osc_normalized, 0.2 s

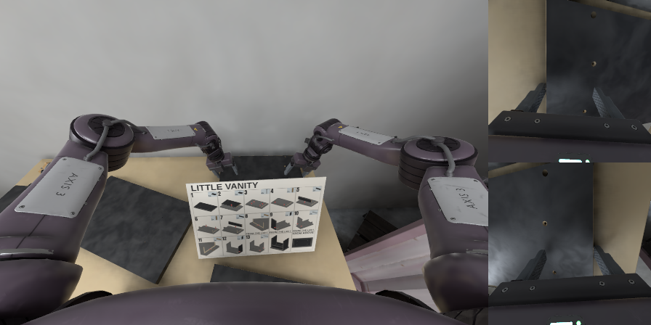R 600 -249 787, 0 26 -96, 1 -96 -26, 83. L 600 80 788, 1 -27 -96, 3 -96 27, 83. Base. Head 0 50. Camera 135 -1 1431, 64 0 -77, 0 -100 0

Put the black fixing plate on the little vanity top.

[0.003, 0.020, 0.066, 0.000, 0.000, 0.000, -0.45, 0.004, -0.021, 0.066, 0.000, 0.000, 0.000, -0.45, 0.000, 0.000, 0.000, 0.000, 0.000]
